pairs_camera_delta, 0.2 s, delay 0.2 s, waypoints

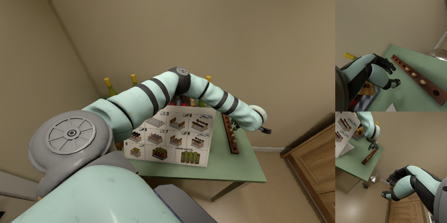R 422 191 207, 2 69 73, 33 -69 64, 26, tips 12 20 105, 20 59 105, 6 59 105. L 333 73 620, 3 67 74, -28 72 -63, 24, tips 13 -21 104, 20 -58 105, 5 -58 106. Base. Head 42 46. Camera 641, -2 -68 -73

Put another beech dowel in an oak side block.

R: position x=+0 y=+0 z=+0 rotation rx=+0.1 ry=+0.3 rz=+0.7 grip=+1 thumb thumb_x=+0 thumb_y=-1 thumb_z=+0 middle middle_x=+0 middle_y=+1 middle_z=+0 | L: position x=+25 y=+57 z=+17 rotation rx=-1.1 ry=-6.2 rz=-6.0 grip=+1 thumb thumb_x=+0 thumb_y=+0 thumb_z=+0 index index_x=+0 index_y=+0 index_z=+0 middle middle_x=+0 middle_y=+0 middle_z=+0 | base forward=+0 left=+0 turn_left=-0.1 | head pan=-0.1 tilt=+0.0
